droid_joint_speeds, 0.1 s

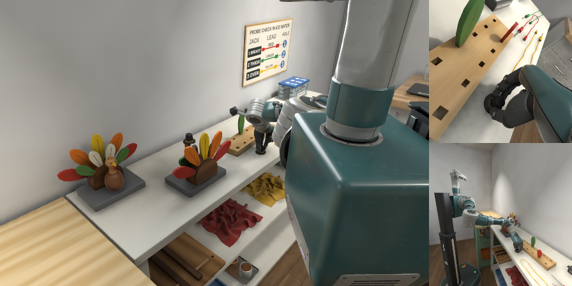R joints 104 138 -115 102 38 -79 98, 33 -689 21, 0 0 -100, -54 -84 0, 19, tips 15 28 124, 24 61 126, 6 62 125, -10 40 64, -21 39 58. Torso joints 712. Base. Camera 244 363 619, -2 -88 -48, -100 2 0

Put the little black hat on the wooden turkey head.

[-0.09, 0.01, 0.18, 0.15, 0.08, -0.15, -0.01, 0.96, 0.000, 0.000, 0.000, 0.000, 0.000, 0.000, 0.000, 0.000, 0.000, 0.000, -0.001, -0.013, 0.005, -0.010, -0.012, 0.000, 0.000, 0.000, 0.00]
